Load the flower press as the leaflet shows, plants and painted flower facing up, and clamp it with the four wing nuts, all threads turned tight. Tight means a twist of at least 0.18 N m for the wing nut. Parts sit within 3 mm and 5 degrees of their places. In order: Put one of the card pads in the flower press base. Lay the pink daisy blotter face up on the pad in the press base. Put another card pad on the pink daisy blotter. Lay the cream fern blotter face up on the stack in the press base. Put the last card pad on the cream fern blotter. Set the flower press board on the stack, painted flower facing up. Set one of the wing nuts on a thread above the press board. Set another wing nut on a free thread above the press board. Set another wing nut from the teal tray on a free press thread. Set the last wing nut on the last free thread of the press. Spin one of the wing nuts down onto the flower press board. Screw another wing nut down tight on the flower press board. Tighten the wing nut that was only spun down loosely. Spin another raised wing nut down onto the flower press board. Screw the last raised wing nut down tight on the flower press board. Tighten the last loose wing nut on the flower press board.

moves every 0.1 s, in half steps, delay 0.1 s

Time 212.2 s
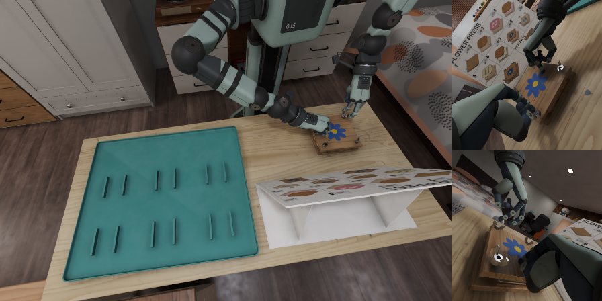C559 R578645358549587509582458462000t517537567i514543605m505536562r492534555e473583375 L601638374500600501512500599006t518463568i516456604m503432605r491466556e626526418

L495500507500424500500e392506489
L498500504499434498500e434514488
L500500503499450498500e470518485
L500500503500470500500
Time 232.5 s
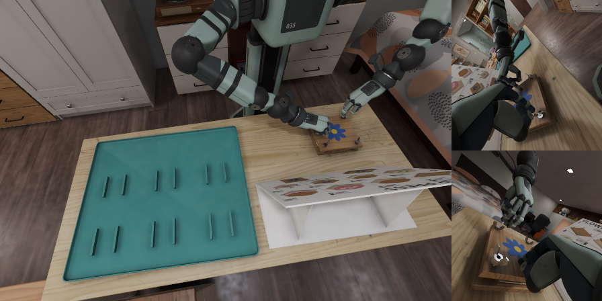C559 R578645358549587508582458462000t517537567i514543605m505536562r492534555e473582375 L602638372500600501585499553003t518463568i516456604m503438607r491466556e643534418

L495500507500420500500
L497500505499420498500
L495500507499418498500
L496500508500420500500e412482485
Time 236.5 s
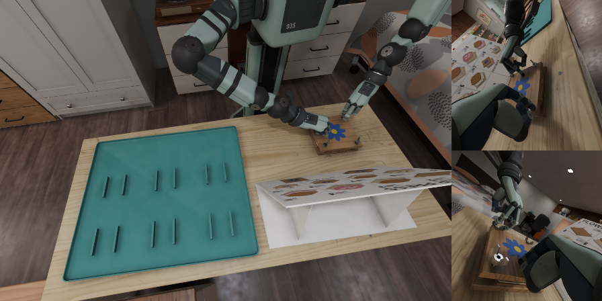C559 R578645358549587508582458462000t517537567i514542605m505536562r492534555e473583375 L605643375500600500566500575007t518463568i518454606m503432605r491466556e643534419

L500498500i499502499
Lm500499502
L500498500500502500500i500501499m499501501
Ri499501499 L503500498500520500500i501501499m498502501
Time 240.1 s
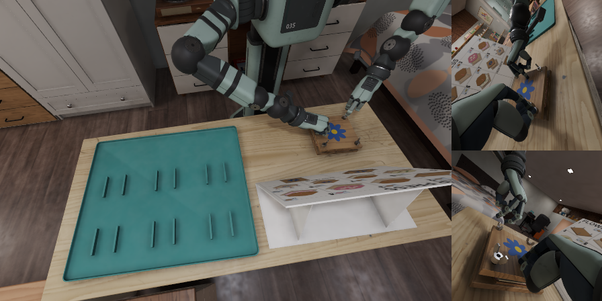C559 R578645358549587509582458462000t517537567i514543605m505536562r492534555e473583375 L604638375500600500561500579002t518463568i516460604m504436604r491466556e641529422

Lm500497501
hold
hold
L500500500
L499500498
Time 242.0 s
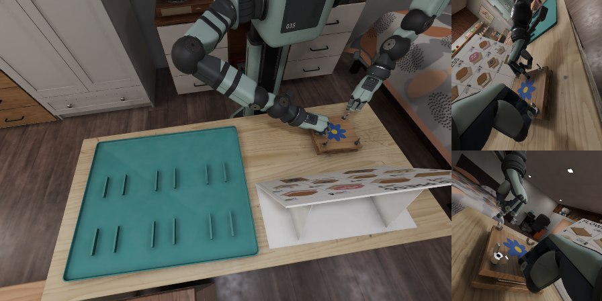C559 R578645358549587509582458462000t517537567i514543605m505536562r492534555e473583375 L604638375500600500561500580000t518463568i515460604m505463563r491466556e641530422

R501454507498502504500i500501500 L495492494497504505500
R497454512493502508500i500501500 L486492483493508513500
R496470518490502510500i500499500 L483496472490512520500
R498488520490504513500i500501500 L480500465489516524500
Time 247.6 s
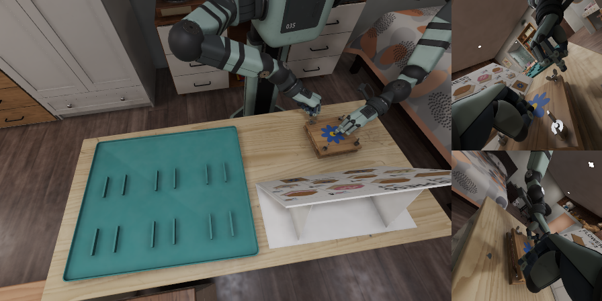C559 R573642374526596487586471459000t517537567i514540605m505536562r492534555e474573374 L592646355455588485570544556000t518463568i513452607m505463563r491466556e655563410

R525500477 Li501509497
R511500469
R494500467 Li502510497
R478500472 Li502512496
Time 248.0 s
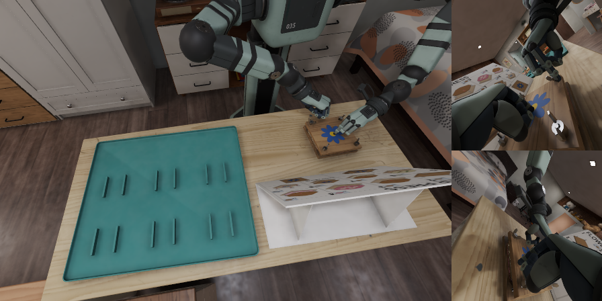C559 R578642370526596487587471459000t517537567i514541605m505536562r492534555e480572371 L592646355455588485570545556000t518463568i513452606m505463563r491466556e655563410

R468500485
R463500501 Li502513496
R467500516 Li502513496
R479502525 Li502514495
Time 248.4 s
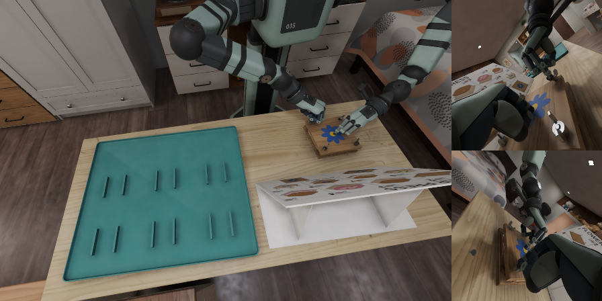C559 R572642367526596488586471459000t517537567i514543605m505536562r492534555e473572375 L592646355455588485570545556000t518463568i513453606m505463563r491466556e655563410

R491504527e488510504 Li502515495
R501504524i501493498 Li503515495
R508500517 Li503516494
R509500508i500499500 Li503516494
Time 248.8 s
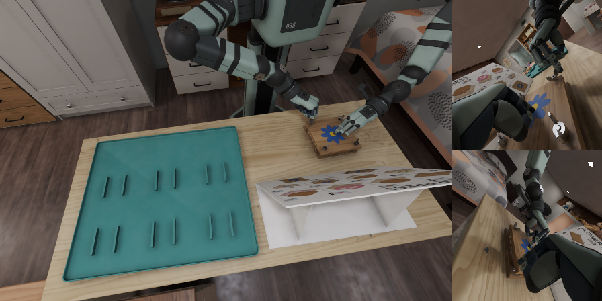C559 R569642371526596488586471459000t517537567i514542605m505536562r492534555e471574376 L592646355455588485570544556000t518463568i513455606m505463563r491466556e655563409

Li501516493
Li502517493
hold
Li504518492
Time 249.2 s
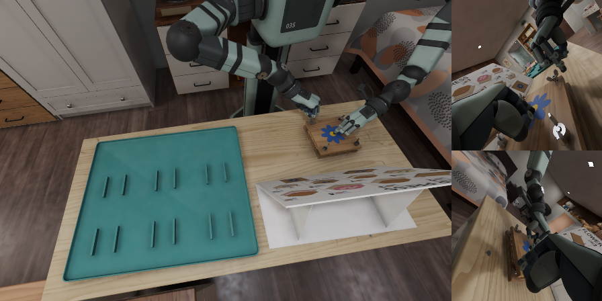C559 R570642373526596487586471459000t517537567i515539604m505536562r492534555e472573375 L592646355455588485570545556000t518463568i514457606m505463563r491466556e655563409

Li504518492
hold
R501500502
R502500503 Li504518492
hold
R504500502
Li503515493
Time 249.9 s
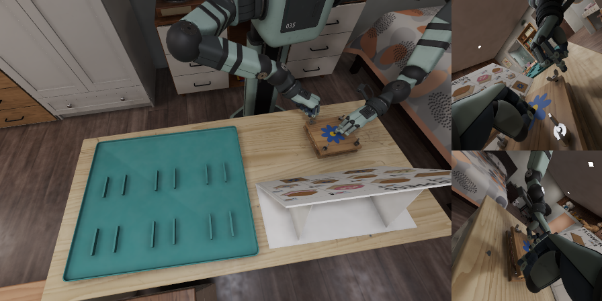C559 R570642373526596487586471459000t517537567i515539604m505536562r492534555e472573375 L592646354455588485570545556000t518463568i514460605m505463563r491466556e655563409

Li503515493
hold
hold
R499488496500498500500 L506528508
R496474488500496500500 L505528506
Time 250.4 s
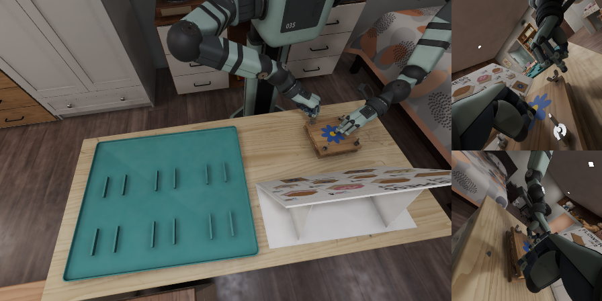C559 R571642373526596487586471459000t517537567i515539604m505536562r492534555e472573375 L592645355455588485570544556000t518463568i515461604m505463563r491466556e655563409

R489476473500490500500 L504528505
R483490460500484500500 L502528503i503514493
R484508464500488500500
R490522480500494500500 Li502511494
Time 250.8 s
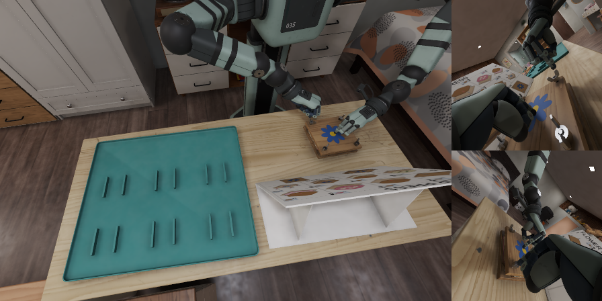C559 R568638368527596489589471466000t517537567i515539604m505536562r492534555e468570378 L591645354455588486570544556000t518463568i515463603m505463563r491466556e654563409

R498520497
R501510507 Li502510494
R504502518 Li502508496
R510500523 Li501508496
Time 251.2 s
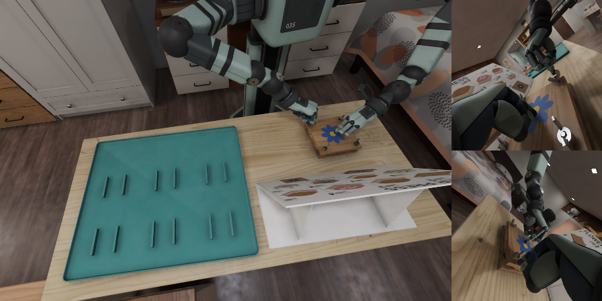C559 R567642366528596490590471468000t517537567i515539604m505536562r492534555e467573379 L591645354455588486570544556000t518463568i516464603m505463563r491466556e654563409

R519500521 Li502507496
R528500516 Li501507497
R533500507 Li501506497
R535500496500498500500 Li501505498
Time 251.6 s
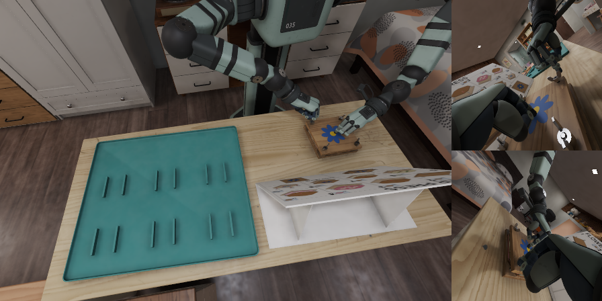C559 R570642370527596490590471468000t517537567i515538604m505536562r492534555e470572376 L591645354456588486570544556000t518463568i515465603m505463563r491466556e654563409

R529500488 Li501508496
R520498480e517504492 Li499505498
R507500474 Li500506497
R495500471i499504501
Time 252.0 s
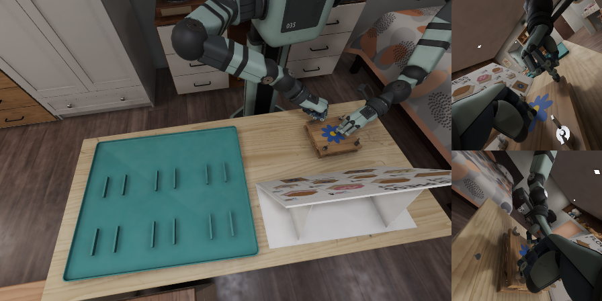C559 R576642368527596490590471469000t517537567i515537604m505536562r492534555e476572373 L591645354455588486570544556000t518464568i515464603m505463563r491466556e654563409

R485500474 Li501506497
R474500480 Li499503498
R467500490i499504501
R467502500i499504501
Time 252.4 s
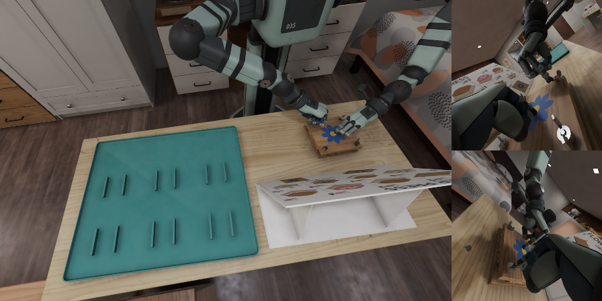C559 R573642363528596490590471469000t517537567i515539604m505536562r492534555e473572375 L591645354455588486570544556000t518463568i516463603m505463563r491466556e654563409

R470502511i499505501
R479502519 Li500504498
R491502525i500502501 Li500503499
R501502527
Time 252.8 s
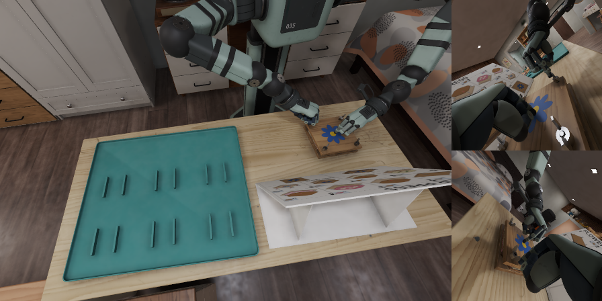C559 R567642364528596490590471468000t517537567i514543605m505536562r492534555e467573378 L591645354455588486570544556000t518463568i515463603m505463563r491466556e654563409

R514502524i500499500
R526500520i500499500
R527500515i500499500
R523500510i500498499 Li499501499
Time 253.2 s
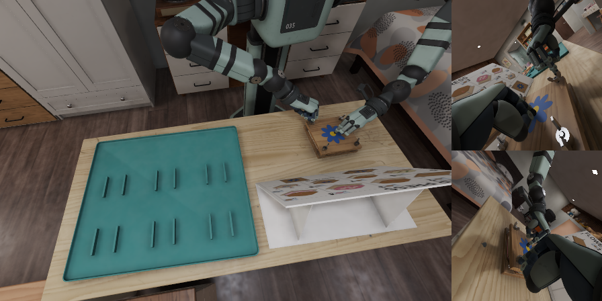C559 R569642369527596490590471468000t517537567i514542605m505536562r492534555e469573377 L591645354456588486570544556000t518463568i515463603m505463563r491466556e654563409

R516500500 Li499501500
R509500498
Ri500502501
Li498500500
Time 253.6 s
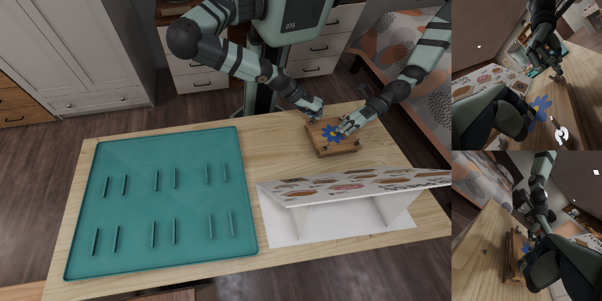C559 R572642370527596490590471469000t517537567i515537603m505536562r492534555e472572375 L591645354456588486570544556000t518463568i515462604m505463563r491466556e654563409

Li498499500
Ri499504501 Li498498500
Ri499505501 Li498499500
R504500499500502500500 Li498500500
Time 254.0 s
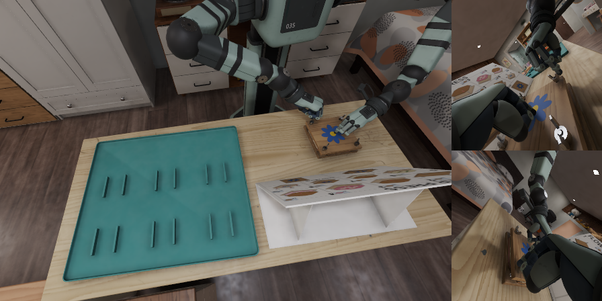C559 R572642370527596490590471469000t517537568i515537603m505536562r492534555e472572375 L591645354456589486570544556000t518463568i515462604m505463563r491466556e654563409

R512498499500504500500
R518498494500504500500
R520500487i499506502 Li498498500
R513500477
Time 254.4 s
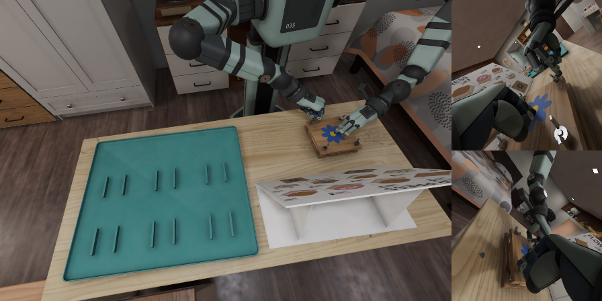C559 R574642370527596490590471467000t517536568i515537603m505536562r492534555e475572374 L591645354456589486570544556000t518463568i515462604m505463563r491466556e654563409

R503502472i499507502 Li497498501
R492502473i499507502 Li498499500
R480502478i499508502e479508509 Li498498500
R472502484 Li497498501
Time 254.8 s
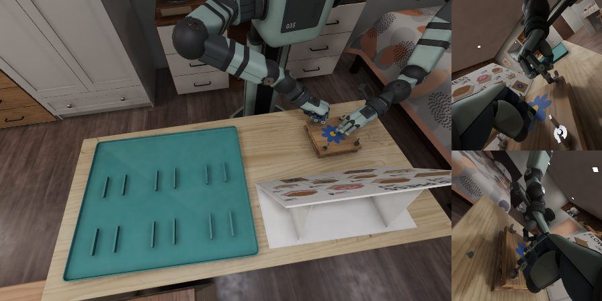C559 R575642365527596490590471467000t517537567i515540605m505536562r492534555e476571374 L592645354455588486570544556000t518463568i515461604m505463563r491466556e654563409

R468502492i499506501
R468500502
R471502512i499502500 Li498501500
R480502520i499501500 Li499502499
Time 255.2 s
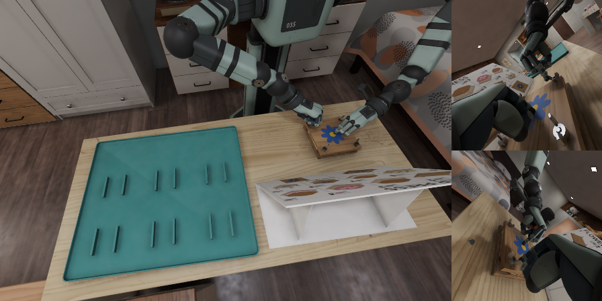C559 R569642363527596489590471466000t517537567i514546606m505536562r492534555e469572377 L592645354455588486570544556000t518463568i514458605m505463563r491466556e654563409

R490502526i500498499 Li499503499
R502502529i500496499 Li498501499
R515502529i500495498 Li498500500
R526502523i500497499 Li498501499
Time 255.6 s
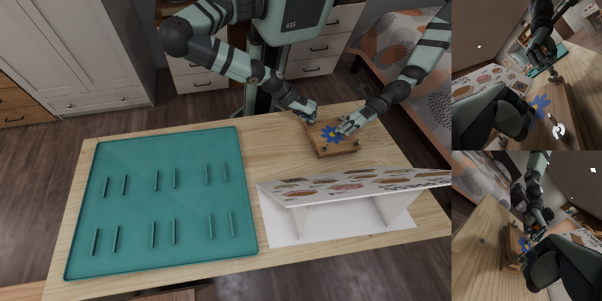C559 R567642367527596489589471466000t517537567i514545606m505536562r492534555e467573379 L591645354455588486570544556000t518463568i514458605m505463563r491466556e654563409

R534502517i500498499 Li498499500
R534500501 Li498502499
R530500489i499502500 Li499505498
R521500481 Li500506498
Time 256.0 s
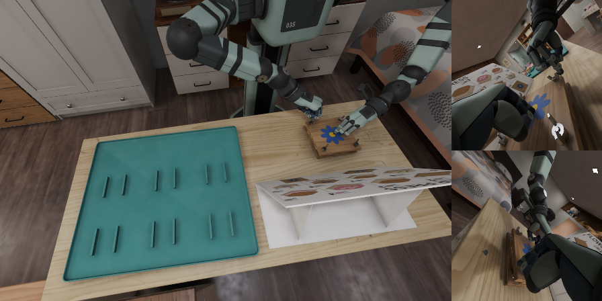C559 R573642370527596489590471466000t517537567i515538604m505536562r492534555e473572375 L591645354455588486570544556000t518463568i514457605m505463563r491466556e654563409

R513500477
R501500476i500502501
R490500475i500501501
R480500480 Li499504498
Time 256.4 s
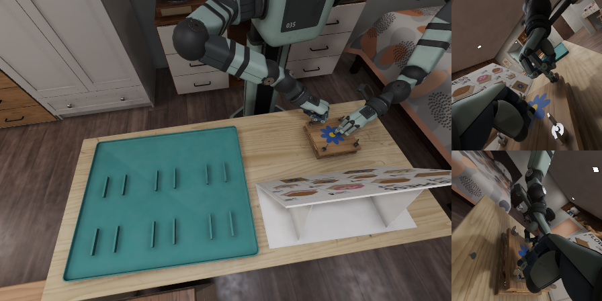C559 R576642366527596490590471467000t517537568i515538604m505536562r492534555e476572373 L591645354455588486570544556000t518463568i514457605m505463563r491466556e654563409

R473500488i500502501e473506514
R475502494e473508514
R482502499e480506510 Li500506498
R488500501i500499500 Li500507497
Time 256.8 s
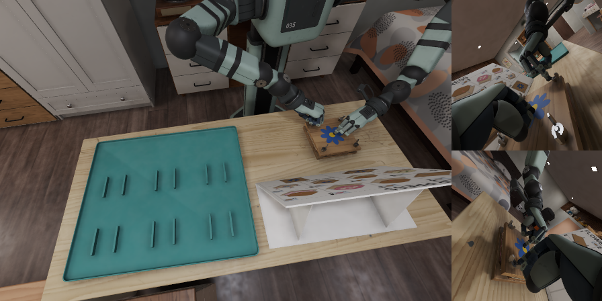C559 R571642363527596489590471467000t517537567i515541605m505536562r492534555e471573376 L591645354455588485570545556000t518463568i514457605m505463563r491466556e654563409

Ri500497499
Ri500495499 Li501508497
Ri500495499 Li501509497
Li501510496
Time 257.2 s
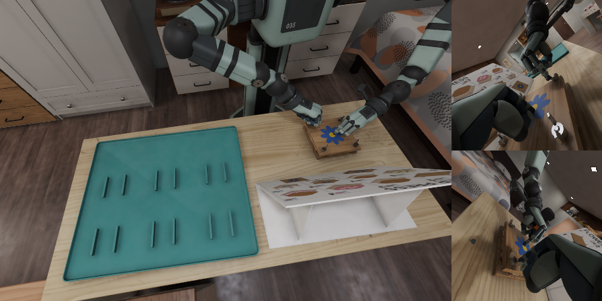C559 R570642363527596489590471466000t517537567i514544606m505536562r492534555e469573377 L591645354455588485570545556000t518463568i514456605m505463563r491466556e654563409

R498502501i501494498 Li501510496
Ri501495498 Li502511495
R492502499 Li502512495
R482504499i501495498 Li502512495
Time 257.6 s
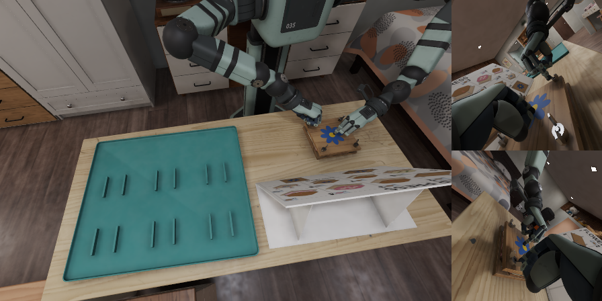C559 R569642363527596489589471466000t517537567i514543605m505536562r492534555e469573377 L591645354455588485570545556000t518463568i514457605m505463563r491466556e654563409

R479504506i501491497 Li503513494
R482502516 Li503514494
R493500523i501492497
R504500525i500499500 Li502511495
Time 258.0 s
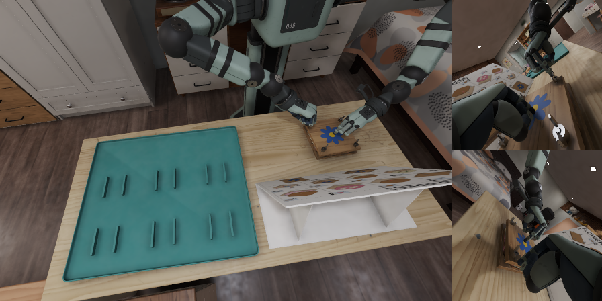C559 R566643364527596489589471466000t517537567i515539604m505536562r492534555e466573379 L591645354455588485570545556000t518463568i514458605m505463563r491466556e654563409

R516500520i500502501 Li502512495
R525500519i499503501 Li503512494
R530500509
R531500501i500502501 Li503514493
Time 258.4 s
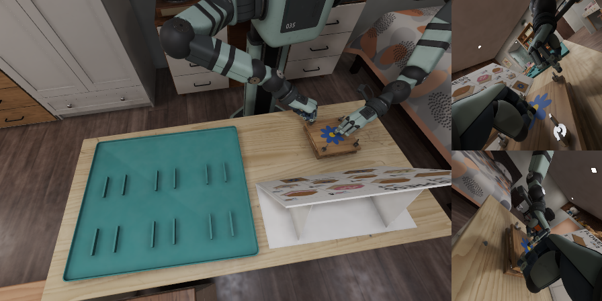C559 R568643369527596489590471467000t517537567i515538604m505536562r492534555e468573378 L591645354455588485570545556000t518463568i515460605m505463563r491466556e654563409

R528500491i500501501 Li503513494
R523500484 Li503514494
R514500479i500502501 Li503513494
R503500475i499503501 Li503514493
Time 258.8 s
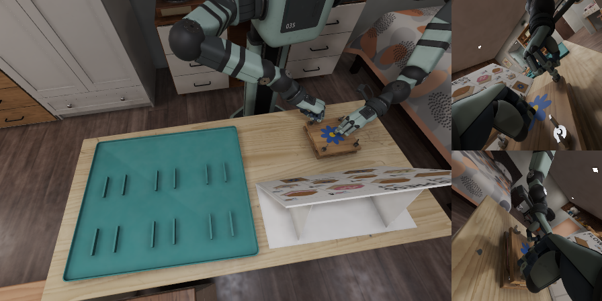C559 R574643367527596490590471467000t517537567i515538604m505536562r492534555e474572374 L591645354455588485570545556000t518463568i514460604m505463563r491466556e654563409

R493500475 Li503513494
R484500477i499504501
R475500481i499503501
R470502491i499503501
